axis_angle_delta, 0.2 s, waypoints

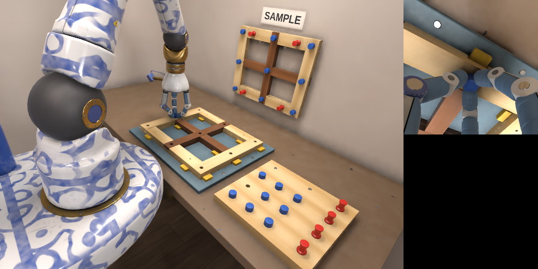R 428 220 895, 0 0 -100, 100 -1 0, 11, tips 0 -13 145, 11 7 145, -14 7 145. Base. Camera -27 -411 1276, 59 63 -51, 75 -65 6

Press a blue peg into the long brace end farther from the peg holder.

position: 0.0 0.0 0.0; rotation: 0.10 0.99 -0.06 0.3; gripper: 1.2; thumb: 0.0 -0.1 0.0; index: 0.1 0.1 0.0; middle: -0.1 0.1 0.0
base: 0.0 0.0 0.0
